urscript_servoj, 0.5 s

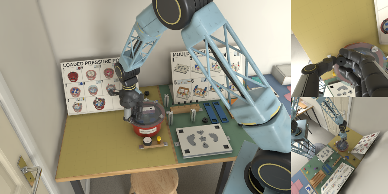R joints 4 38 -11 108 12 36 52, 681 -142 141, 0 0 -100, 26 -96 0, 23, tips 0 -20 175, 30 8 174, 0 27 179, -30 8 174. Torso joints 559. Camera 137 536 974, 43 -64 -64, -85 -53 -4
servoj([0.0736, 0.6607, -0.1950, 1.8779, 0.2076, 0.6231, 0.9055])
rq_move(216)
set_thumb([0.000, -0.020, 0.175])
set_index([0.030, 0.008, 0.174])
set_middle([0.000, 0.027, 0.179])
set_ring([-0.030, 0.008, 0.174])
set_torso([0.559])

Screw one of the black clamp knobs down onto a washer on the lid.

servoj([-0.1122, 0.7041, -0.4418, 1.8642, 0.4555, 0.6796, 1.7456])
rq_move(241)
set_thumb([0.000, 0.000, 0.166])
set_middle([0.000, 0.004, 0.172])
